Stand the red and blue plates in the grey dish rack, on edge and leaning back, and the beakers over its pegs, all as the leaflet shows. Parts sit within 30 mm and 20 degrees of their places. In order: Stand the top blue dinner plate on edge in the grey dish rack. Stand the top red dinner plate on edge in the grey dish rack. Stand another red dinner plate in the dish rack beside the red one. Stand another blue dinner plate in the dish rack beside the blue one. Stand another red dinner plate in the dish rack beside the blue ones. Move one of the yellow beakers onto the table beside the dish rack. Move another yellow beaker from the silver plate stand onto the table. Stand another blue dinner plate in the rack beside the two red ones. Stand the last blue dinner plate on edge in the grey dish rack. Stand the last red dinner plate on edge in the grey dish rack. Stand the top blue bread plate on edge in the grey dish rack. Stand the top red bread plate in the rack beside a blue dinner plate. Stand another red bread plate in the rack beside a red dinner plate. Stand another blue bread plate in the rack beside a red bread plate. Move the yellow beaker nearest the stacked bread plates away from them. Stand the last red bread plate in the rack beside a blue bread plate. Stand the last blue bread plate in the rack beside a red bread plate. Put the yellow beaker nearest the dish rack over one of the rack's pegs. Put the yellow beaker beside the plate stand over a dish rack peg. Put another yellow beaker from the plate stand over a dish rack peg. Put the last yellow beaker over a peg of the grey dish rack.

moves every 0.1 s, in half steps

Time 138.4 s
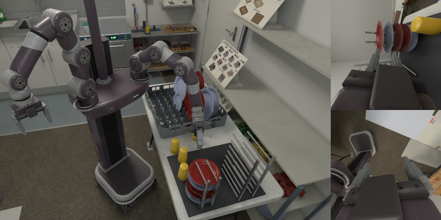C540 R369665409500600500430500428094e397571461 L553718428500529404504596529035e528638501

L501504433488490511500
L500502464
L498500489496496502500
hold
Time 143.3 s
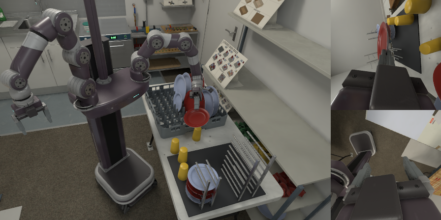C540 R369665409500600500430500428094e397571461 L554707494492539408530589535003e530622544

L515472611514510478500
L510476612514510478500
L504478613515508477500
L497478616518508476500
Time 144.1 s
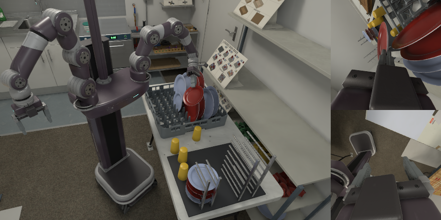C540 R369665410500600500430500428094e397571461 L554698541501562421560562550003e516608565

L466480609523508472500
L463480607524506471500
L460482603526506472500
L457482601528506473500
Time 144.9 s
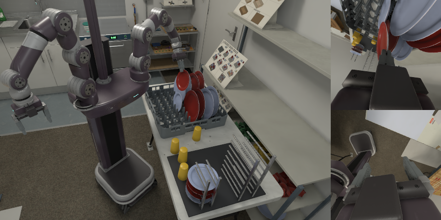C540 R369665410500600500430500428094e397571461 L537692583525581448580512558003e493597573

L455508576533510479500
L456518569535510483500
L456528562537512488500
L456536555537516495500
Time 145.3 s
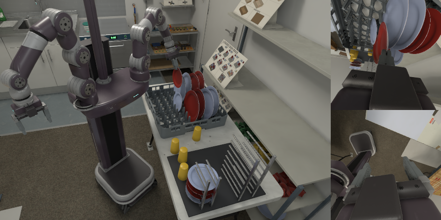C540 R369665410500600500430500428094e397571461 L527697599533589468585486551003e486596574

L457544546535518502500
L463548538533518508500
L471546526528516509500
L480538516521514509500
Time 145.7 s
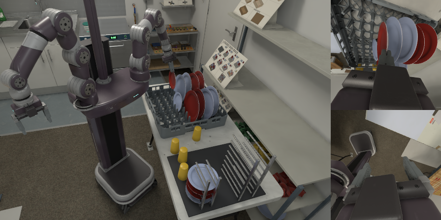C540 R369665410500600500430500428094e397571461 L520707606527595484591481536003e485598575

L490522508513508506500
hold
hold
L499498497
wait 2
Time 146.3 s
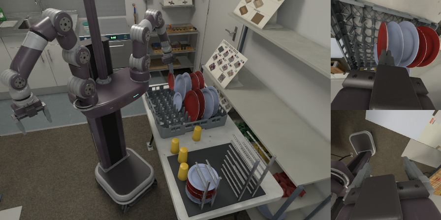C540 R369665410500600500430500428094e397571461 L519708607524596487592481534003e485599575

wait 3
L501500496
hold
L501500496
hold
hold
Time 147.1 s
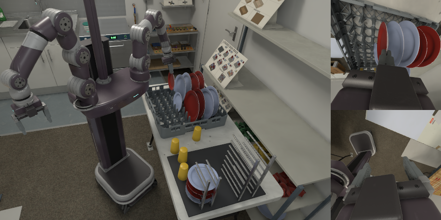C540 R369665410500600500430500428094e397571461 L519709606524596487592481534003e486599575

L498526499
L496556499501498498500
L497574501500498500500
L502572501501498503500
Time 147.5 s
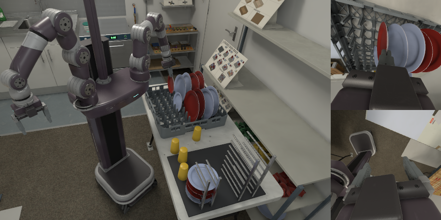C540 R368665410500600500430500428094e397571461 L518719606525596487592481534003e487605579

L506564502500500507500
L511552502498500511500
L511538502498500511500
L507528500499500509520
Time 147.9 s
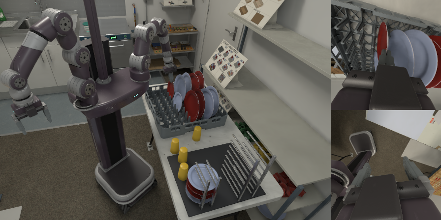C540 R369665410500600500430500428094e397571461 L520731607518597485593488535003e493614585

L504514501
hold
hold
hold
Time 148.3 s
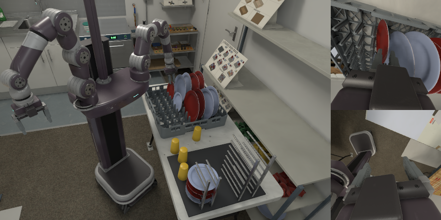C540 R369665410500600500430500428094e397571461 L521733607516598485593490535023e494616585

hold
L496470502
L494438506498498499500
L504412501492492490500
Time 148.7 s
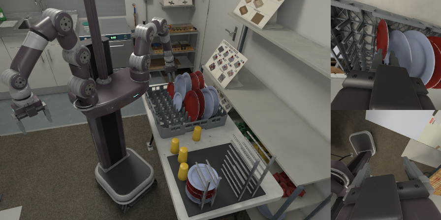C540 R369665410500600500430500428094e397571461 L520727608517597485593490535023e492611584

L525400488484486480500
L549402473478484476500
L567416453476486479503
L579440435475488483500
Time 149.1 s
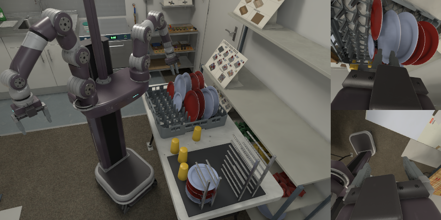C540 R368665410500600500430500428094e397571461 L527710604531592477588482545023e489601578

L584466421476492489504
L580484409476494493500
L572492402477494499500
L561494397478494504500
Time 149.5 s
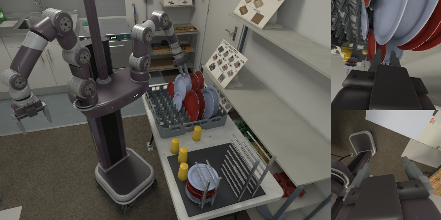C540 R369665410500600500430500428094e397571461 L545703585537585463583486553027e496600572

L555494392481494507500
L547494390482496509500
L541494388482496512503
L539494387481496514500
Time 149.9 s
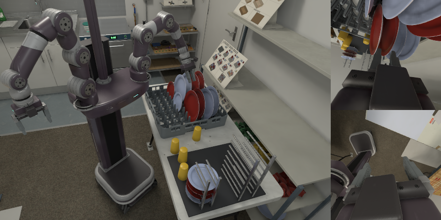C540 R369665410500600500430500428094e397571461 L555702563532583454582500557030e503599564

L536496387483494515500
L533504385483494518500
L530510386485494519503
L530520390486494522500
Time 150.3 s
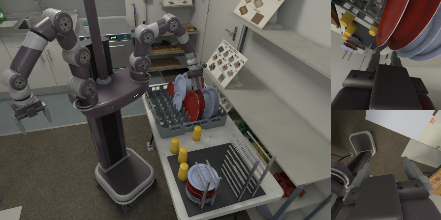C540 R369665410500600500430500428094e397571461 L563703540524581446579517560033e511600555

L530528390486494522500
L527536391485494523500
L525538394486494522500
L524544396486494522500
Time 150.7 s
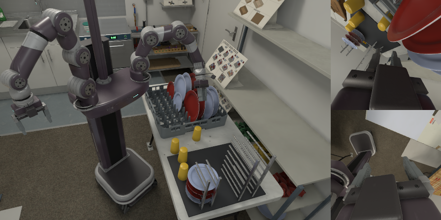C540 R369665410500600500430500428094e397571461 L569711517512579439572535560033e523608546

L521546396485494523503
L516550396485494523500
L515550395485492523500
L510550394483492522500
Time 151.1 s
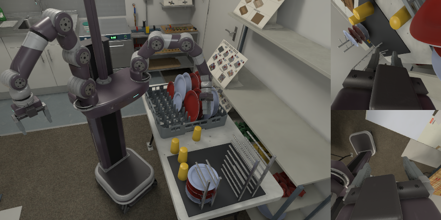C540 R369665409500600500430500428094e397571461 L573721496501573432562553558036e533621536

L505550395482490524500
L496548394480490523500
L489544394480488523500
L480540393477488523500
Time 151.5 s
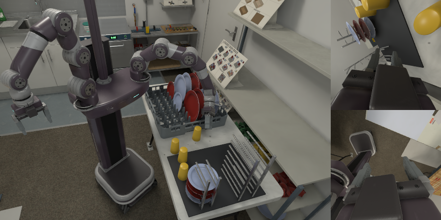C540 R369665409500600500430500428094e397571461 L573730476494565424549568554036e538637525

L471534392476486525500
L462528391475484524500
L455522394475482524500
L452516396475482524500
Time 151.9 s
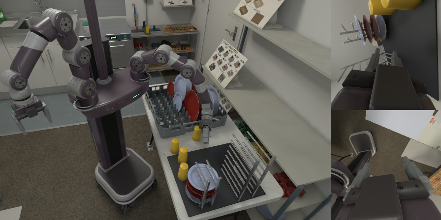C540 R369665409500600500430500428094e397571461 L566738451492548413528585545036e537650513

L449510396475482524500
L450506397475480524500
L454504400476480522500
L465502415479480517500
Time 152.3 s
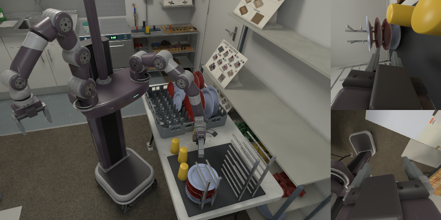C540 R369665409500600500430500428094e397571461 L556740429496532405508595531036e530660501

L477500434484484513500
L487500462490490508500
hold
hold
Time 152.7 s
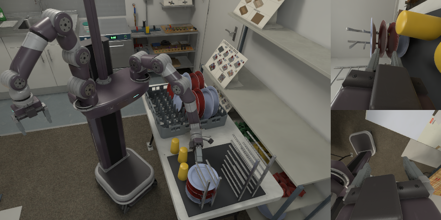C540 R369665409500600500430500428094e397571461 L553740420501525403500597525036e526664495

hold
hold
hold
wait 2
L498496503
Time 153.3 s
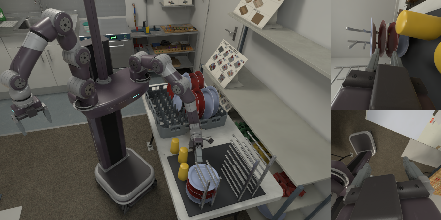C540 R369665409500600500430500428094e397571461 L553740420502525403500597524036e526664495

L497496505
hold
hold
hold
L498502482500500500489
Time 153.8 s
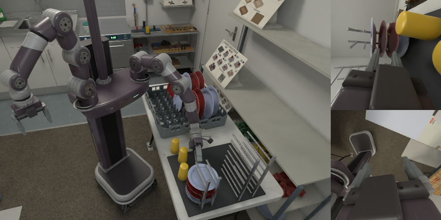C540 R369665409500600500430500428094e397571461 L553740421502524403500597524036e526664495

L495506463
L496508459
L499506466
L500504471
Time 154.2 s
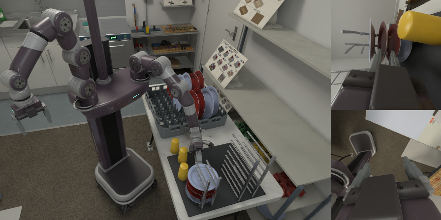C540 R369665409500600500430500428094e397571461 L552742413502525403499597525025e524668491

L500502478
L499502490
hold
hold
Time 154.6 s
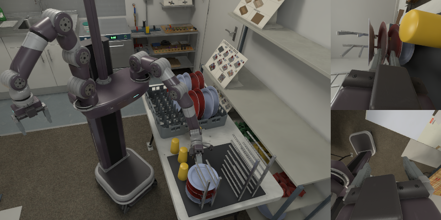C540 R369665409500600500430500428094e397571461 L552743410502525403499597525025e523670490

L499498502498500499475
hold
L499498502500500500500
hold
